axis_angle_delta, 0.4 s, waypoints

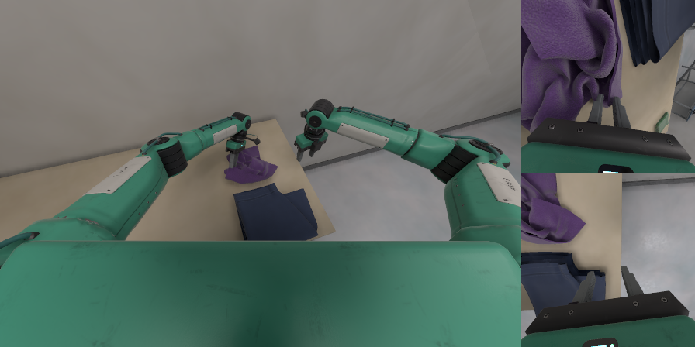R 575 -186 979, -1 0 -100, 42 -91 -1, 49. L 617 135 858, -54 23 -81, -74 33 59, 18. Base. Head 0 57. Camera 127 -1 1548, 54 0 -84, 0 -100 0

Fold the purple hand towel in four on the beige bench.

left position: -0.6 0.3 0.2; rotation: -1.00 0.04 -0.01 0.5; gripper: 1.0
head: 0.1 0.0
